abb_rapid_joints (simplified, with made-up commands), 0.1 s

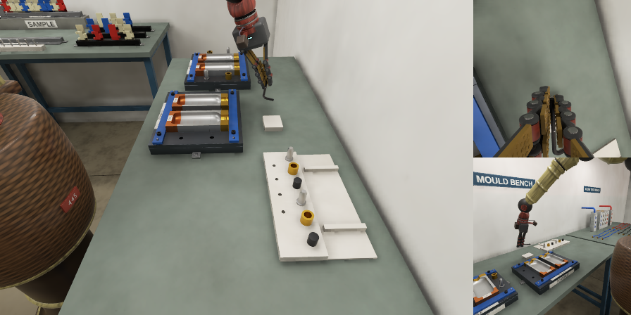R joints -38 31 33 69 -20 29 -25, 655 435 130, 35 6 -93, 92 -19 34, 4. Torso joints 321. Camera 629 -333 481, -7 74 -67, 100 9 -1
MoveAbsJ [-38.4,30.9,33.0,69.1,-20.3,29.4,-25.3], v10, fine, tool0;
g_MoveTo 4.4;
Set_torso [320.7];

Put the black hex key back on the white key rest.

MoveAbsJ [-40.4,29.6,37.2,68.7,-39.3,27.8,-18.6], v200, fine, tool0;
g_MoveTo 0.0;
